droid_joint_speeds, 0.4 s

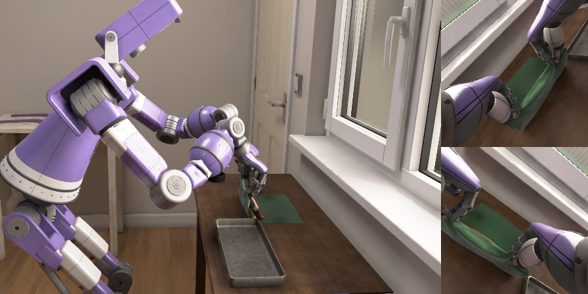R joints 67 15 -38 104 17 -100 41, 538 -60 89, -13 0 -99, 99 -1 -13, 0, tips 15 42 125, 24 53 126, 2 48 126, -10 42 56. L joints 72 31 -43 105 40 -87 24, 539 103 92, -12 5 -99, -92 38 13, 0, tips 16 -46 122, 23 -54 125, 5 -52 124, -10 -43 56. Torso joints 392. Base. Camera 271 -1420 584, 12 96 -25, 99 -11 3

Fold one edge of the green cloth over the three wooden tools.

[0.31, -0.13, -0.04, -0.77, 0.26, 0.18, -0.16, 1.00, 0.000, 0.000, 0.000, 0.000, 0.000, 0.000, 0.000, 0.000, 0.000, 0.000, 0.000, 0.000, 0.30, -0.32, -0.11, -0.85, 0.09, 0.01, -0.32, 1.00, 0.000, 0.000, 0.000, 0.000, 0.000, 0.000, 0.000, 0.000, 0.000, 0.000, 0.000, 0.000, 0.001, 0.000, 0.000, 0.000]
